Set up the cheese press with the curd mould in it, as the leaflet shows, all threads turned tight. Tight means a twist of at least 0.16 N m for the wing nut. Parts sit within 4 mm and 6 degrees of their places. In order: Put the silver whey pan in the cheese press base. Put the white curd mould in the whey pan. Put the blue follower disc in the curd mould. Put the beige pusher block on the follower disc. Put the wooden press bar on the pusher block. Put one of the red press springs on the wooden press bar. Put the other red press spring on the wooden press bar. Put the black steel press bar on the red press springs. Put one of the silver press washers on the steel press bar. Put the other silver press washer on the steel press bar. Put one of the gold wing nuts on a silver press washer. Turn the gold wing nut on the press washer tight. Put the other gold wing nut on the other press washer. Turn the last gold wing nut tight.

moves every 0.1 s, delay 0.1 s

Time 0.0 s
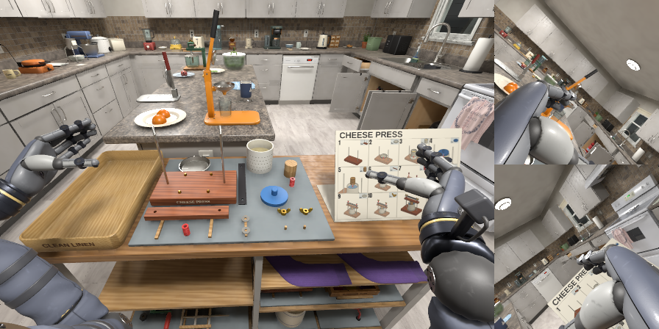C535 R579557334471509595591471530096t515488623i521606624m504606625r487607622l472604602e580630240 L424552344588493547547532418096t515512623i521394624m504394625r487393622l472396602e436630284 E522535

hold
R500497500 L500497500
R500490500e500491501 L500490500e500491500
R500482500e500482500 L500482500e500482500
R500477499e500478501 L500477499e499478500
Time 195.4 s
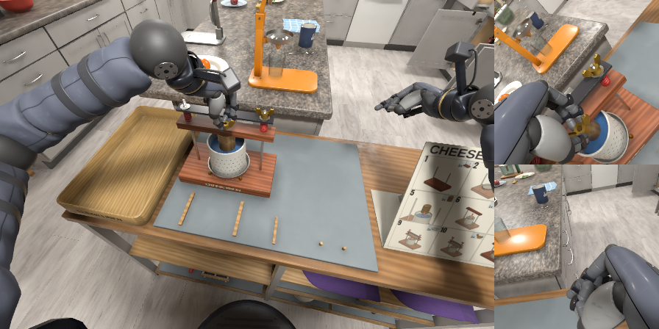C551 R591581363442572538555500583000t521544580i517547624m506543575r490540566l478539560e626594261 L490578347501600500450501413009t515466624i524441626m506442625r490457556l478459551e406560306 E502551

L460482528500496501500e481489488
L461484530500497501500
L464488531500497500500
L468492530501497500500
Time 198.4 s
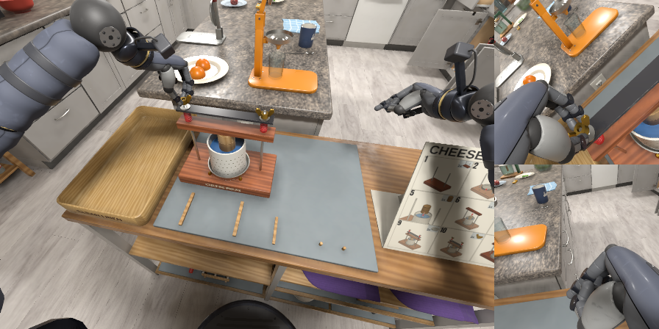C551 R591581363442572538555500583000t521544580i517547624m506543575r490540566l478539560e626594261 L465577366506600501458503409009t514466624i524442625m506442625r490457556l478459551e394560296 E502551

hold
hold
hold
L500502500501521500500
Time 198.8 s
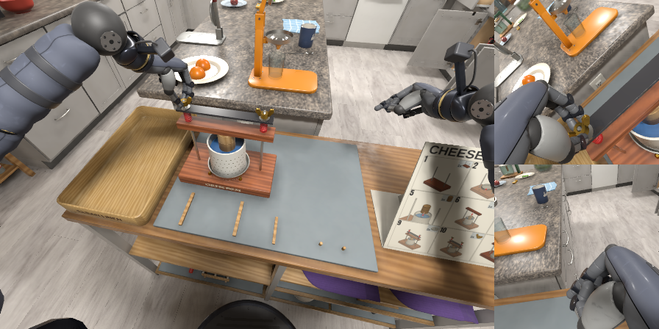C551 R591581363442572538555500583000t521544580i517547624m506543575r490540566l478539560e626595261 L465578366506600501458504409009t514466624i524442625m506442625r490457556l478459551e394561296 E502551

L500502500503542501500
L499502500503550501500
L500502500503548500500
L500502500502530499500
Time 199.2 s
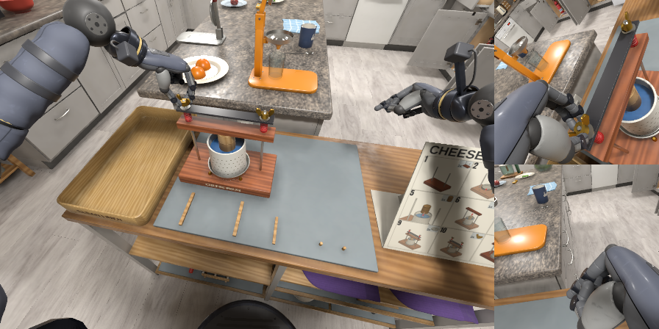C551 R591581363442572538555500583000t521544580i517547624m506543575r490540566l478539560e626595261 L465578366506600501415506448009t515466624i524441625m506442625r490457556l478459551e395562297 E502551

L500501499501511500500
L500501499
hold
Lt503488497i498509497m500503499
Lt501496499i499503499m500501500
Lt500501500i500499500m500499500
Lt500502500i500498500m500498500
Lt500503500i500497500m500497500
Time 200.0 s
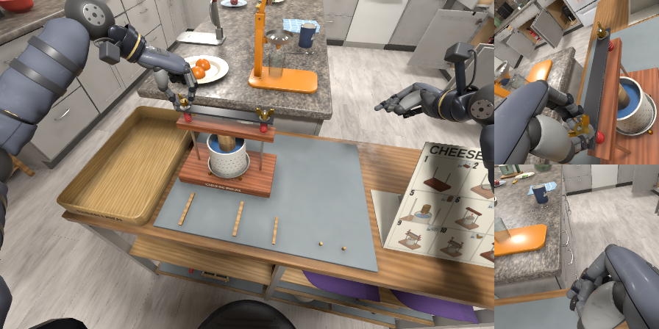C551 R591581363442572538555500583000t521544580i517547624m506543575r490540566l478539560e626595261 L465578366506600502407506464011t515467624i524440625m506441625r490457556l478459551e398563299 E502551

Lt500504500i500496500m500496500
Lt500512500i500487500m500486500r500502504l500500503
L500500500t500512500i500487500m500486500r500501504l500501503
Lm500490500r500502507l501502506
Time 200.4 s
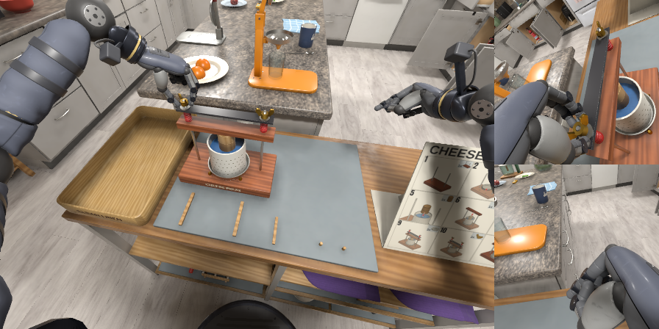C551 R591581363442572538555500583000t521544580i517547624m506543575r490540566l478539560e626594261 L465578366506600502407506464022t514472624i524435625m506435625r490458557l478459552e398563299 E502551

Ll500501503
Lr500500503l500500503
Lr500500502l500500502
L501499500r500500502
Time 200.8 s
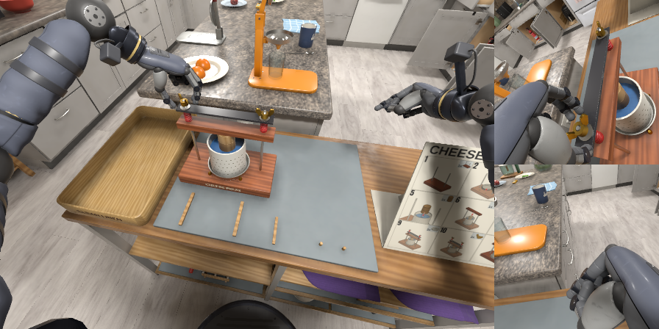C551 R591581363442572538555500583000t521544580i517547624m506543575r490540566l478539560e626594261 L465578366506600502407506464041t514481624i524425625m506425625r490459563l478460557e398563299 E502551

L505495502499500503500
L508491504498500506500r500500502l501500501
L506493510499499505500
L502498515500497502500
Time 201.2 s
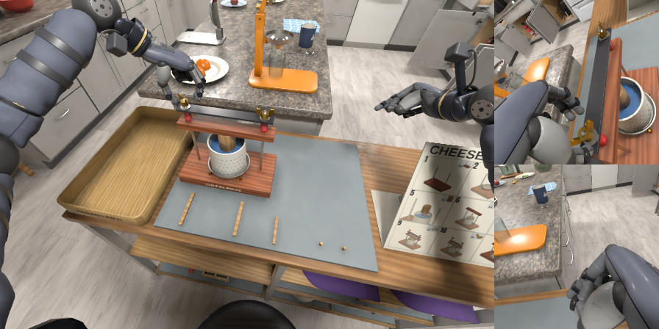C551 R591581363442572538555500583000t521544580i517547624m506543575r490540566l478539560e626595261 L467576367501600500407501464042t514482624i524425625m506425625r490459566l479460559e401561302 E502551

L503500516500497500500
L508500514500497500500
L513500510500497500500t500499500
L517500505500497500500e507497504
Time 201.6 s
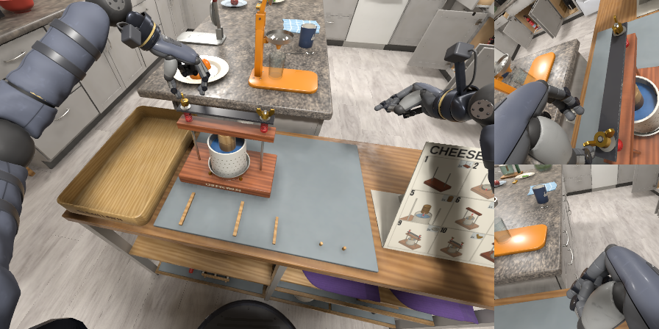C551 R591581363442572538555500583000t521544580i517547624m506543575r490540566l478539560e626595261 L469576374500600500409500459044t515484624i524425625m506425625r490459566l479460559e407559306 E502551

L518500498501497500500t499496500e502496502
L516500492501496500500t500495500
L511499487500496500500
L506499484500497500500t503495500
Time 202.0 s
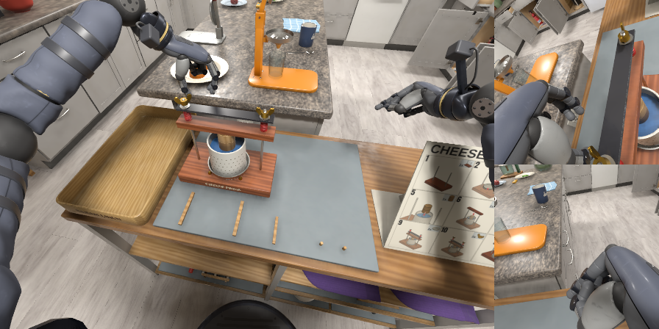C551 R591581363442572538555500583000t521544580i517547624m506543575r490540566l478539560e626594261 L476575372500600500411500454043t512483624i524425625m506425625r490459566l479460559e408557307 E502551

L500500483500497500500
L494500483500497500500t504499500
L487501487500496499500t504501500
L482501492500496499500t504503501
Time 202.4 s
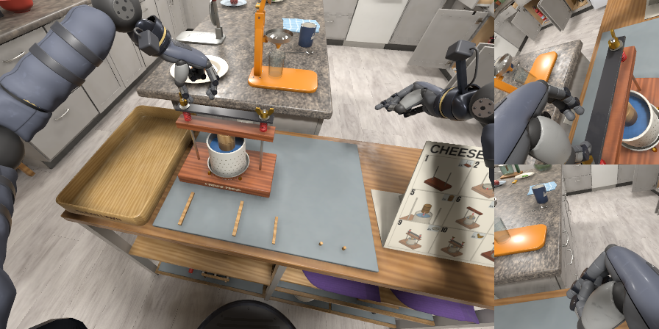C551 R591581363442572538555500583000t521544580i517547624m506543575r490540566l478539560e625594261 L475575366500600501413500451037t514477624i524425625m506425625r490459566l479460559e403558304 E502551

L481500499499497500500t503505501
L482500505499497500500t501506501
L485501511500497500500t499506500
L489501515500497500500t497505500
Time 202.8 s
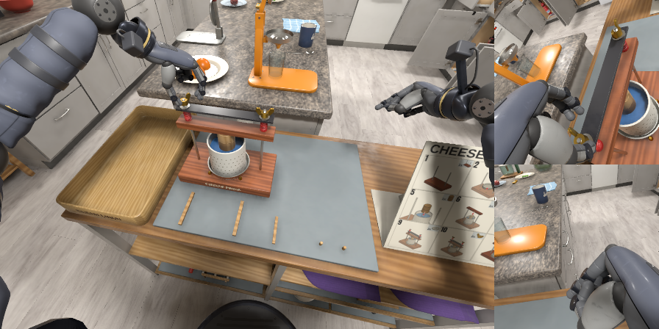C551 R591581363442572538555500583000t521544580i517547624m506543575r490540566l478539560e626594261 L468575366500600500416500446039t519479625i524425625m506425625r490459566l479460559e399559301 E502551

L495500518500497500500t496505500
L501500518500496500500t495503500
L507500516501496500500t494501500
L513500513501497500500t495498500
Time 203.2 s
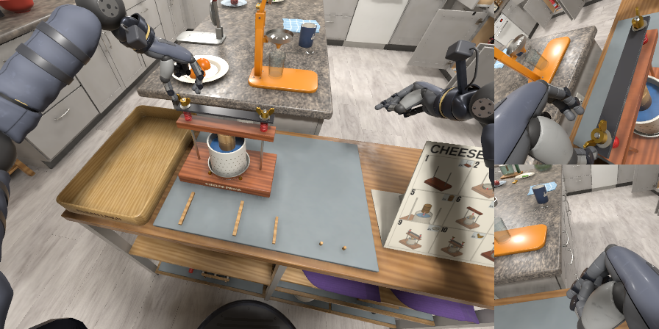C551 R591581363442572538555500583000t521544580i517547624m506543575r490540566l478539560e626594261 L466575373501600500419500441046t517486625i524425625m506425625r490459566l479460559e401558303 E502551

L516500507500497501500t496496499
L518500501500497500500t498494499
L516500495500497500500t499493499
L514500489500497500500t501493500
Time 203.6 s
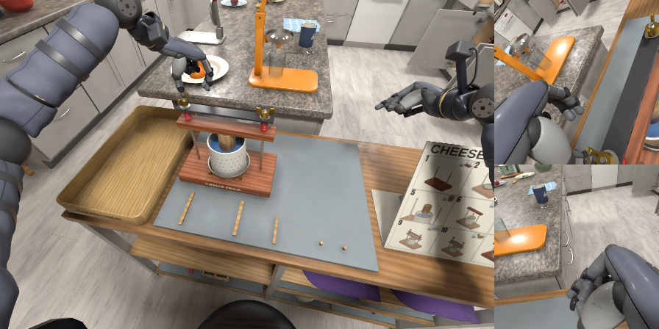C551 R591581363442572538555500583000t521544580i517547624m506543575r490540566l478539560e626594261 L473575375500600500422500437046t511486624i524425625m506425625r490459566l479460559e406557306 E502551

L509499485500497500500t503494500
L503500482500497500500t505495500
L496500482500497500500t506497500
L490501485500496500500t507500501
